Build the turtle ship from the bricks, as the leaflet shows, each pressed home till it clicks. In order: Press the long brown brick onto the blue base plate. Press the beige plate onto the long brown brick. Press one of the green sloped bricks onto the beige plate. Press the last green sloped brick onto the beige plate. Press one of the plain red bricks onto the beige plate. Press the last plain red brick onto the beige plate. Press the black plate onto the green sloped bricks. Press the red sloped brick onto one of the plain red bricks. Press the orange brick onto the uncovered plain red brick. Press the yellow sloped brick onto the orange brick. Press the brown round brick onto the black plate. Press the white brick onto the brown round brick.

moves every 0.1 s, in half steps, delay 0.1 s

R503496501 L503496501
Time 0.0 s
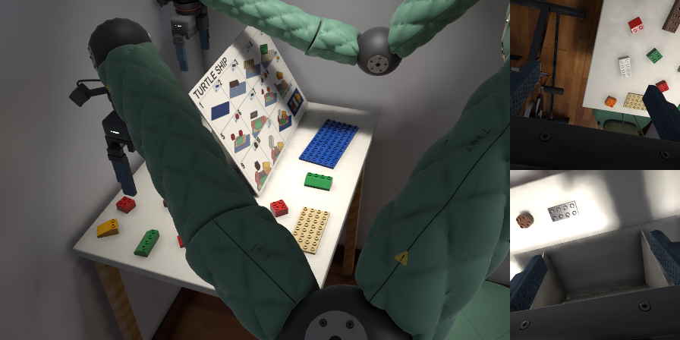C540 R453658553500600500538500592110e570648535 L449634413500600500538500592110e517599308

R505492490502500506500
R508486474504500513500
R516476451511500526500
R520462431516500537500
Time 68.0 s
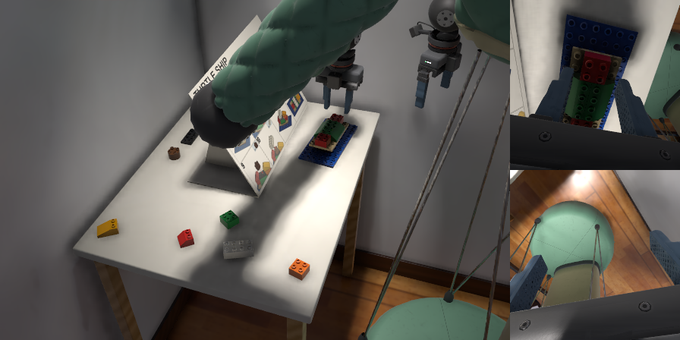C540 R601675523500600500571500571110e713633465 L545690536499600500589501454045e478613431

Le462450540
Le465446543
Le468446544
Le472446545
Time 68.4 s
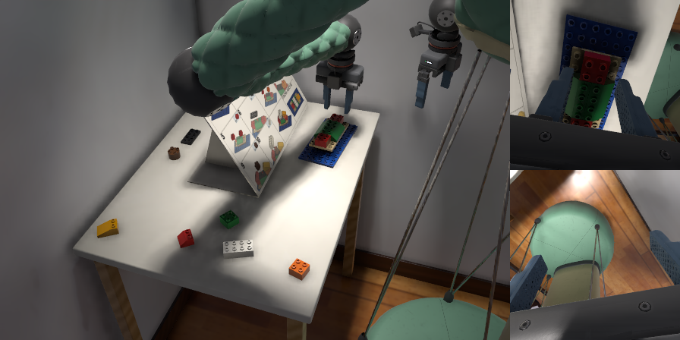C540 R601675523500600500571500571110e713633465 L545690536499600500589501454045e471602440

Le473444547
Le476442548
Le481446546
Le489462531
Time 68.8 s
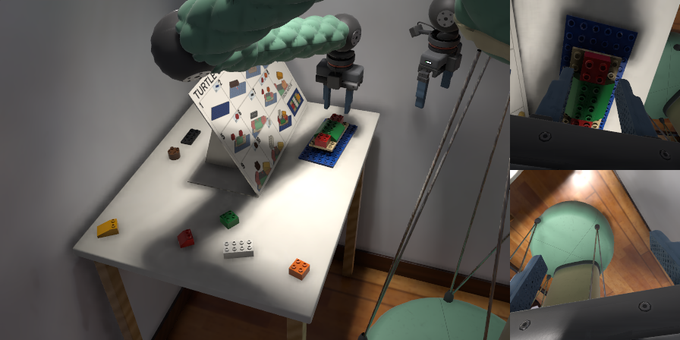C540 R601675523500600500570500571110e713633465 L545690536499600500589501454045e465590449

hold
hold
L487484498499500498508
L468468500
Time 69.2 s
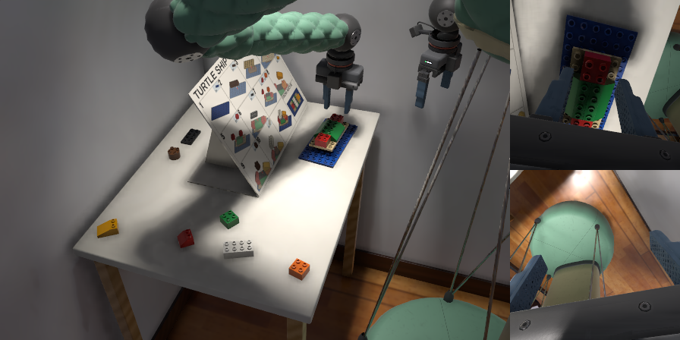C540 R601675523500600500570500571110e713633465 L545690536500600500589500454045e464588450

L444448503
L430434504500498500500
L420422507e453442479
L420424505500498500500e455440479
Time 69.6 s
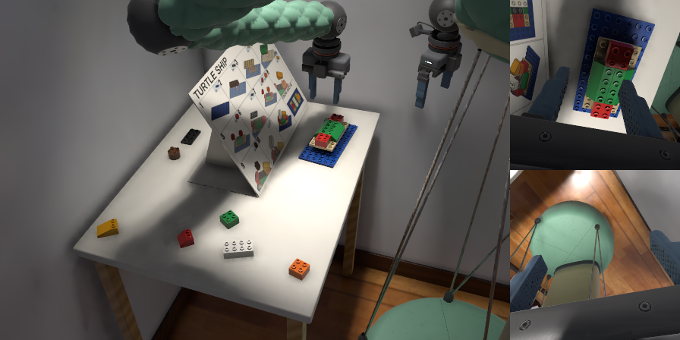C540 R601675523500600500570500571110e713633465 L532679537500600500589500454053e455578445

L420422505500498500500
L420422505
L420422505500498500500
L420422505500496500500
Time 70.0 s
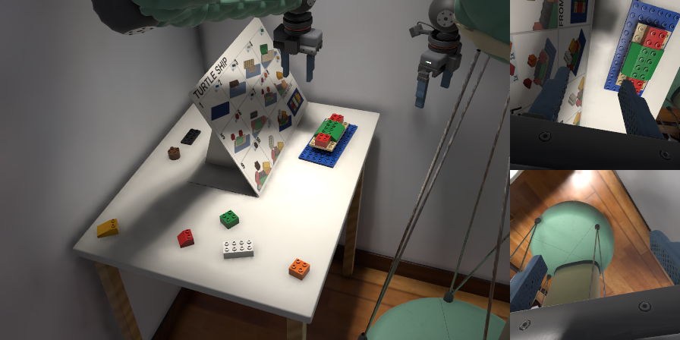C540 R601675522500600500571500571110e713633465 L515662538500600500590500455053e446566439

L418422506e469444474
L420424505
L415426504498498501500
L413434505498496501500
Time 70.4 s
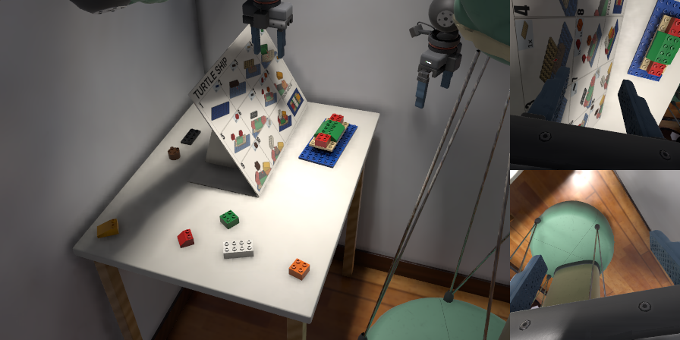C540 R601675522500600500570500571110e713633465 L499648540500600500590500457053e441557433

L402446502
L398464497500498500500e483470468
L393484495e486476471
L394506492501498502500
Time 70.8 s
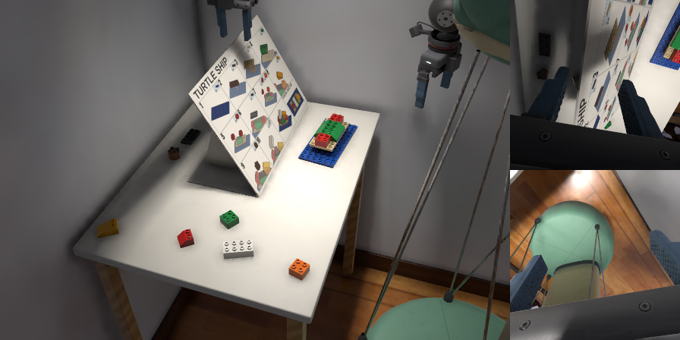C540 R601675522500600500570500571110e713633465 L475637540501600500591499459053e436547424

L411540491501496502500
L422566494
L448588494500498500500
L465600497500498500500e518546515
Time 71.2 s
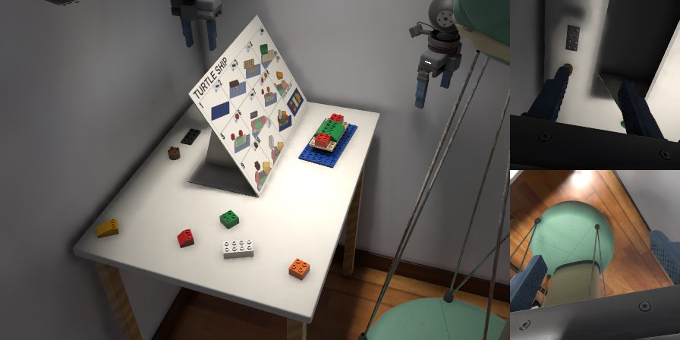C540 R601674522500600500571500571110e713633465 L458645539500600500592499461053e436550421

L477604495e521550519
L480602496501498502500e524552522
L479606494501496502500e526556523
L477606495e530558526
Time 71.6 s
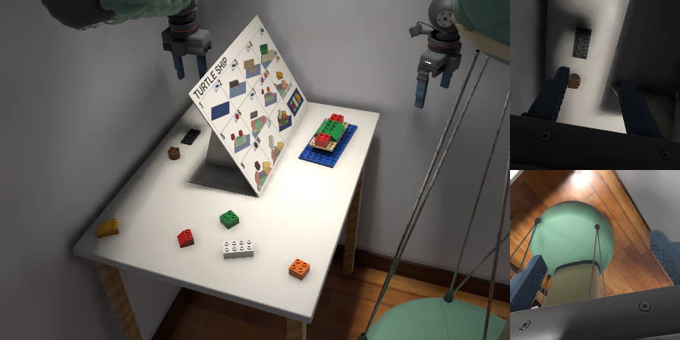C540 R601674522500600500570500571110e713633465 L450670538501600499593499462053e441563425

L478604497e532558527
L480594498502498499500e533554529
L486576496e528544527
L495554497501498502500
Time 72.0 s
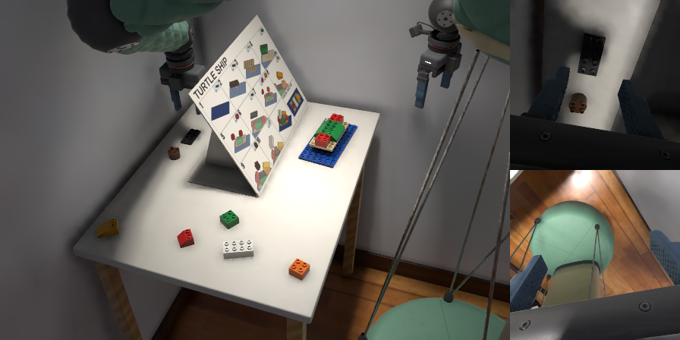C540 R601674522500600500570500571110e713633465 L445692537501600499593498464053e447574429

L500524500
hold
hold
hold
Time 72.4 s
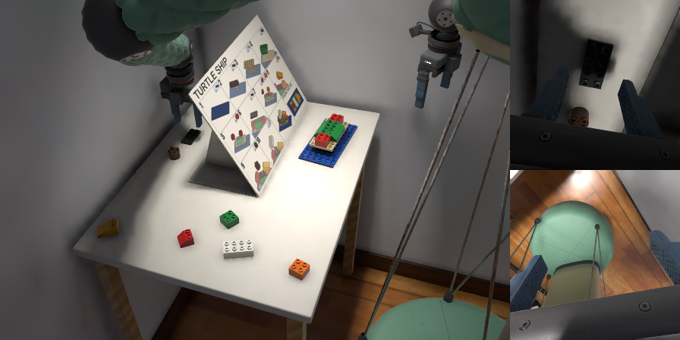C540 R601674522500600500570500571110e713633465 L445698537500600500593499464053e448576430

hold
L501510497
L501524497
L501538497
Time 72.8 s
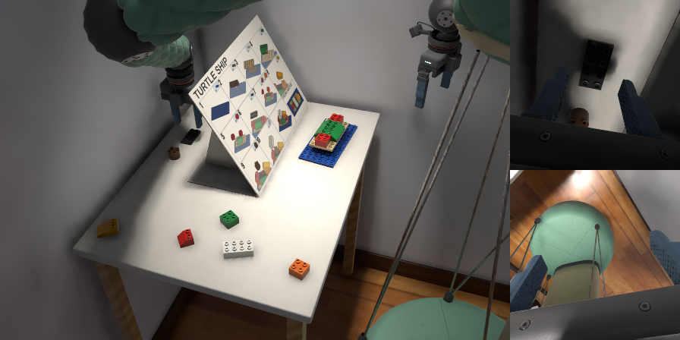C540 R601675522500600500570500571110e713633465 L445701537501600500593499464053e449577431

L502542499
L504536499
L504526499
L499510498
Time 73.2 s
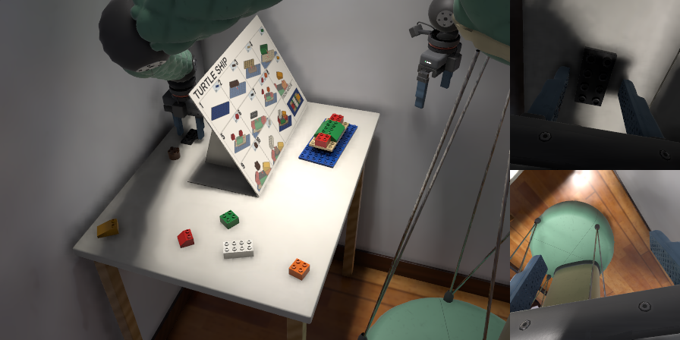C540 R601674522500600500570500571110e713633465 L445709537501600500593499464053e453582433

hold
hold
L502498499501500502460
L502498499501500502460
L502496499500500500460
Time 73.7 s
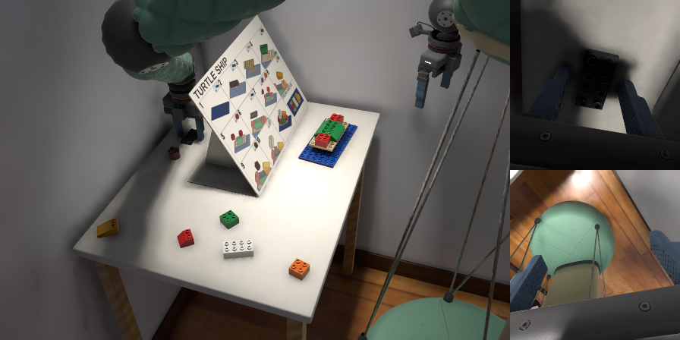C540 R601674522500600500570500571110e713633465 L445709537500600500593500464041e453583433

L502496499500500500469
hold
hold
L499486498
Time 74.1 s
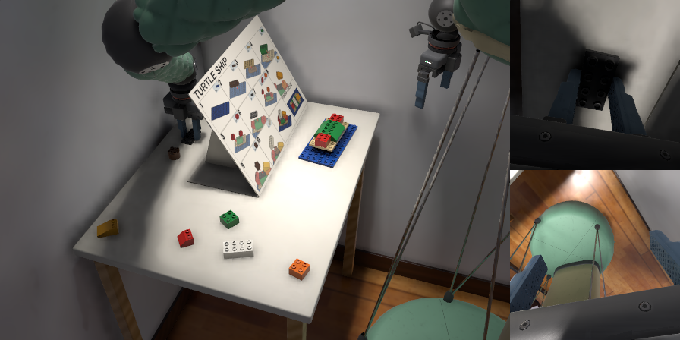C540 R601675522500600500570500571110e713633465 L445709537500600500593500464031e453583433

L499466498
L504440499e479468492
L508412499e470454486
L515394499e469448481
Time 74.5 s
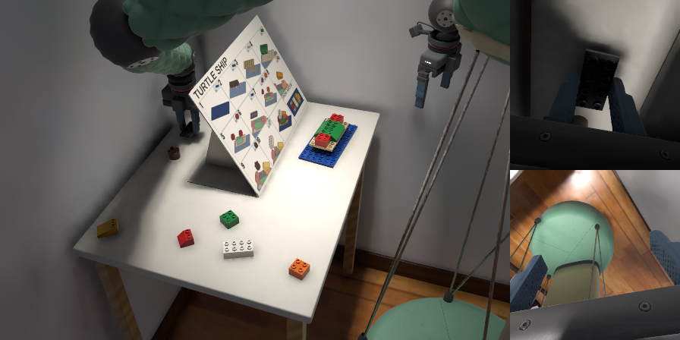C540 R601675522500600500570500571110e713633465 L445698537499600500593501464031e448576429

L520390498499502498500e470450480
L525390498e472448484
L525388500499502498500
L523390501500502500500
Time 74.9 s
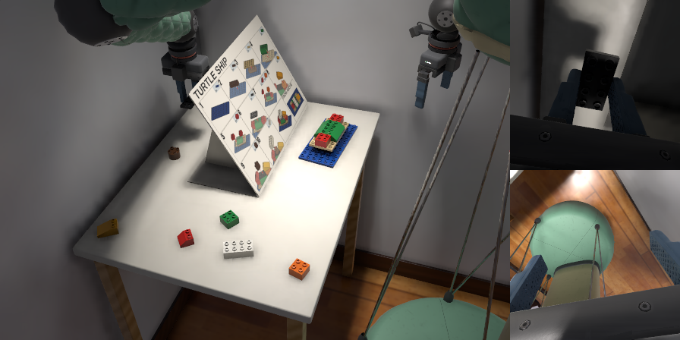C540 R601674522500600500571500571110e713633465 L450674537500600500593500463031e441563423

L525390500500504500500
L525388498e480448492
L527390498
L537394497497502499500
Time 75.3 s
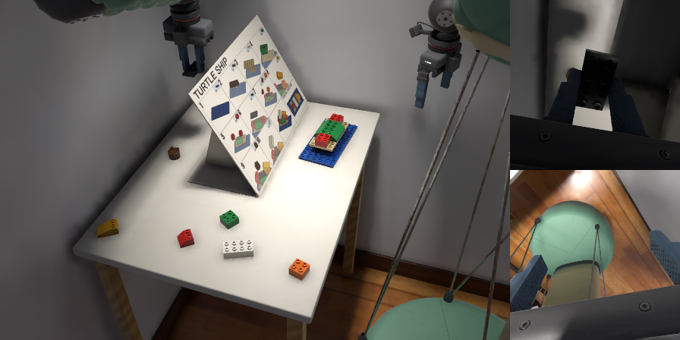C540 R601674522500600500571500571110e713633465 L454654537500600501592501462031e437555420

L556408497
L578428496500504500500
L597464494e502492518
L608494490e507506529
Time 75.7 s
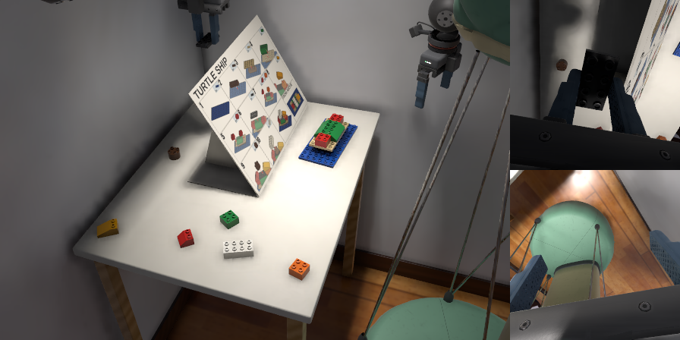C540 R601674522500600500571500571110e713633465 L470636536500600500591500459031e435547419

L610516490500502500500
L601538488
L596556486499504498500
L586566487
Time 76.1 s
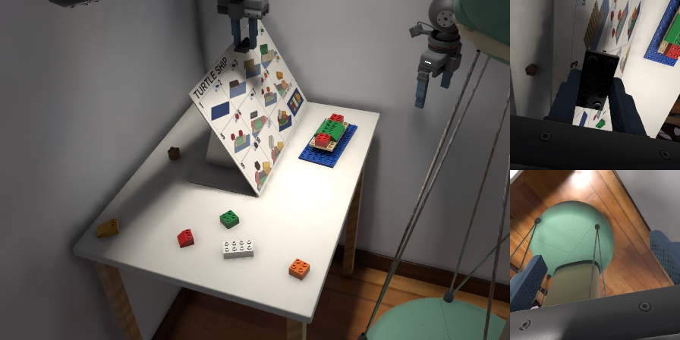C540 R601675522500600500570500571110e713633465 L489642533500600500591500458031e437551424

L582572486500502500500
L581576484e527552531
L581574484500502500500e529550531
L581574484e533556529
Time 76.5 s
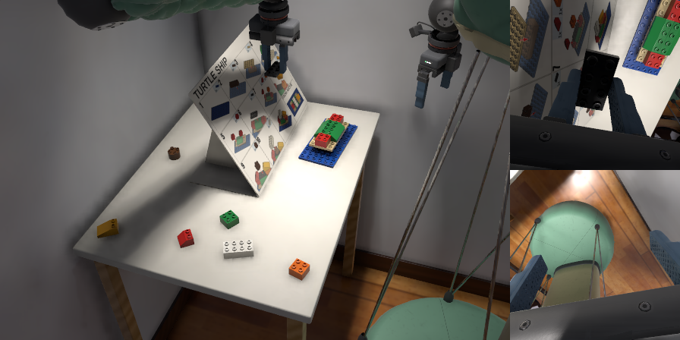C540 R601674522500600500570500571110e713633465 L509660530500600500590500456031e443565431

L579574485500502500500e534558527
L581576484500504500500e538560528
L580576482e540558527
L577572485503502501500e542558524
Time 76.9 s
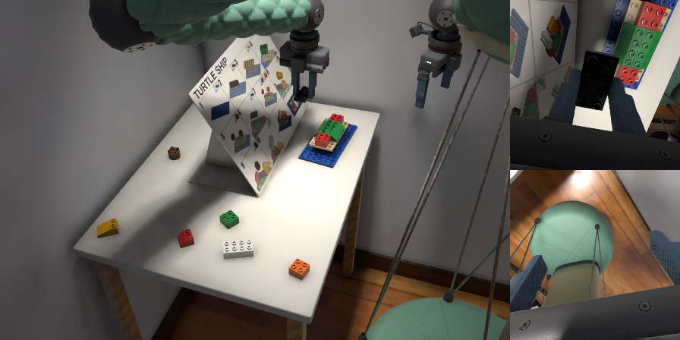C540 R601674522500600500570500571110e713633465 L526677527500600499589500455031e451578437

L575572486e543558524
L561566487500502500500e540550521
L535550491e529534512
L517534494e516522505
